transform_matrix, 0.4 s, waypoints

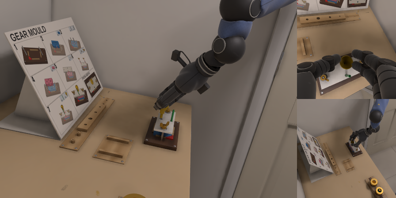R 764 -345 930, 60 -16 -79, 0 -98 20, 24, tips 0 -24 176, 15 21 177, -15 23 179. Base. Camera 438 355 1243, 44 -81 -38, -84 -52 16
matrix: 0.802 -0.001 0.598 0.764 0.117 -0.981 -0.158 -0.345 0.586 0.196 -0.786 0.930; gripper: 0.024; thumb: 0.000 -0.024 0.176; index: 0.015 0.021 0.177; middle: -0.015 0.023 0.179
base: 0.000 0.000 0.000

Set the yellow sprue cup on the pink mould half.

matrix: 0.805 -0.015 0.594 0.764 0.102 -0.982 -0.162 -0.345 0.585 0.191 -0.788 0.924; gripper: 0.009; thumb: 0.000 -0.021 0.176; index: 0.015 0.020 0.178; middle: -0.015 0.019 0.178
base: 0.000 0.000 -0.001
